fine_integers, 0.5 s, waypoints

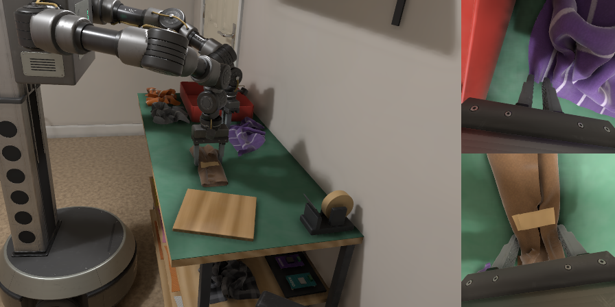R 547 -271 16, 0 0 -100, -99 -14 0, 68. L 641 31 14, 0 0 -100, 36 -93 0, 16. Base. Camera 421 -1403 608, 15 88 -44, 99 -13 8
54651,-27113,1558,-23693,20603,39,6790,64094,3073,1358,30895,5689,75,1586,0,0,0

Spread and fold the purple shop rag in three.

54735,-27179,1494,-23684,20622,49,6425,64343,2475,1131,30889,5704,-26,872,1,0,-7
